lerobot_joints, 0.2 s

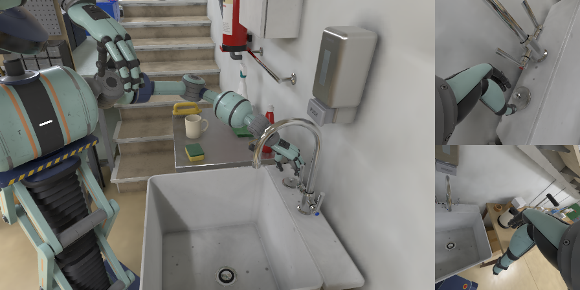R joints 150 11 -92 95 -68 91 -96, 379 62 837, 0 0 -100, 100 0 0, 96, tips 15 -12 123, 21 106 124, 4 106 125, -13 107 122. L joints 39 75 -50 86 44 -44 31, 569 602 369, 7 26 -96, -98 -18 -12, 42, tips 15 -18 124, 24 -75 126, 7 -75 125, -10 -40 66. Torso joints 449. Camera 874 -282 1025, -50 69 -52, 81 59 0
{"right_j1.pos": 150.1, "right_j2.pos": 10.6, "right_j3.pos": -92.0, "right_j4.pos": 94.7, "right_j5.pos": -67.9, "right_j6.pos": 90.5, "right_j7.pos": -96.2, "right_grip.pos": 100, "right_thumb_x.pos": 14.9, "right_thumb_y.pos": -12.0, "right_thumb_z.pos": 123.1, "right_index_x.pos": 21.1, "right_index_y.pos": 105.6, "right_index_z.pos": 124.2, "right_middle_x.pos": 3.9, "right_middle_y.pos": 106.3, "right_middle_z.pos": 125.3, "right_ring_x.pos": -12.6, "right_ring_y.pos": 106.7, "right_ring_z.pos": 121.6, "left_j1.pos": 39.4, "left_j2.pos": 75.2, "left_j3.pos": -49.9, "left_j4.pos": 85.9, "left_j5.pos": 44.4, "left_j6.pos": -44.1, "left_j7.pos": 31.3, "left_grip.pos": 44, "left_thumb_x.pos": 15.2, "left_thumb_y.pos": -18.2, "left_thumb_z.pos": 124.4, "left_index_x.pos": 23.8, "left_index_y.pos": -75.3, "left_index_z.pos": 125.6, "left_middle_x.pos": 6.8, "left_middle_y.pos": -75.0, "left_middle_z.pos": 125.3, "left_ring_x.pos": -10.1, "left_ring_y.pos": -39.8, "left_ring_z.pos": 66.0, "t1.pos": 448.7}

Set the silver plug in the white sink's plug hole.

{"right_j1.pos": 150.1, "right_j2.pos": 10.6, "right_j3.pos": -92.0, "right_j4.pos": 94.7, "right_j5.pos": -67.9, "right_j6.pos": 90.6, "right_j7.pos": -96.2, "right_grip.pos": 100, "right_thumb_x.pos": 14.9, "right_thumb_y.pos": -12.0, "right_thumb_z.pos": 123.1, "right_index_x.pos": 21.1, "right_index_y.pos": 105.6, "right_index_z.pos": 124.2, "right_middle_x.pos": 3.9, "right_middle_y.pos": 106.3, "right_middle_z.pos": 125.3, "right_ring_x.pos": -12.6, "right_ring_y.pos": 106.7, "right_ring_z.pos": 121.6, "left_j1.pos": 39.1, "left_j2.pos": 74.6, "left_j3.pos": -49.9, "left_j4.pos": 85.6, "left_j5.pos": 43.7, "left_j6.pos": -43.9, "left_j7.pos": 31.7, "left_grip.pos": 43, "left_thumb_x.pos": 15.3, "left_thumb_y.pos": -18.7, "left_thumb_z.pos": 124.4, "left_index_x.pos": 23.8, "left_index_y.pos": -74.6, "left_index_z.pos": 125.6, "left_middle_x.pos": 6.8, "left_middle_y.pos": -74.9, "left_middle_z.pos": 125.3, "left_ring_x.pos": -10.1, "left_ring_y.pos": -39.8, "left_ring_z.pos": 65.9, "t1.pos": 448.6}
